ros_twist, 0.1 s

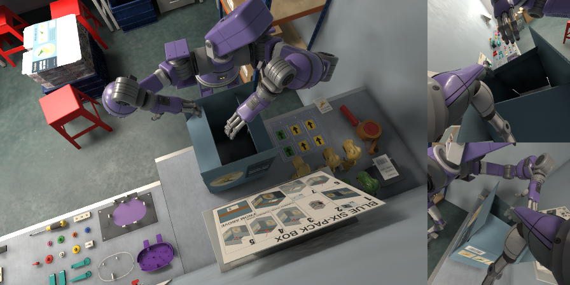R 367 -235 1315, 11 3 -99, 7 100 3, 96, tips 15 -36 106, 21 130 107, 4 130 108, -13 131 104. L 449 4 1307, 10 1 -100, -35 94 -3, 96, tips 15 37 106, 21 -130 107, 4 -131 108, -13 -131 104. Base. Camera 790 -135 2097, -35 1 -94, 23 97 -8

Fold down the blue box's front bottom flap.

right_twist: {linear: {x: -0.163, y: 0.019, z: 0.043}, angular: {x: -0.08, y: 0.31, z: 0.25}}
right_gripper: {position: 0.096}
right_thumb: {thumb_x: 0.000, thumb_y: 0.000, thumb_z: 0.000}
right_index: {index_x: 0.000, index_y: 0.000, index_z: 0.000}
right_middle: {middle_x: 0.000, middle_y: 0.000, middle_z: 0.000}
right_ring: {ring_x: 0.000, ring_y: 0.000, ring_z: 0.000}
left_twist: {linear: {x: 0.122, y: -0.160, z: -0.047}, angular: {x: -0.01, y: 0.31, z: -0.11}}
left_gripper: {position: 0.096}
left_thumb: {thumb_x: 0.000, thumb_y: 0.000, thumb_z: 0.000}
left_index: {index_x: 0.000, index_y: 0.000, index_z: 0.000}
left_middle: {middle_x: 0.000, middle_y: 0.000, middle_z: 0.000}
left_ring: {ring_x: 0.000, ring_y: 0.000, ring_z: 0.000}
cmd_vel: {linear: {x: 0.000, y: 0.000}, angular: {z: 0.00}}
